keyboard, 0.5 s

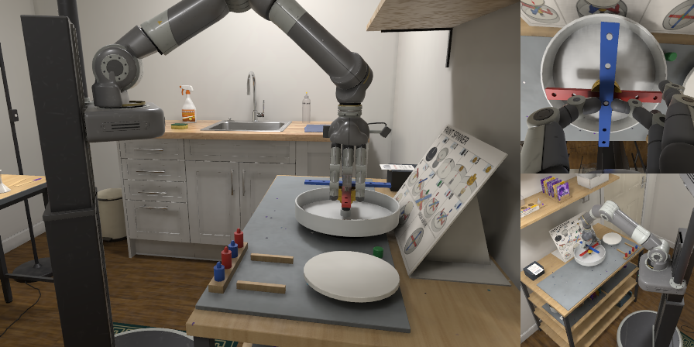R 222 287 981, 0 100 -3, -21 -3 -98, 14, tips 0 -22 158, 30 95 176, 0 16 160, -30 94 176. Base. Camera 416, 0 25 97, 100 2 0

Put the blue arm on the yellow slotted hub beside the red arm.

> f16 x14
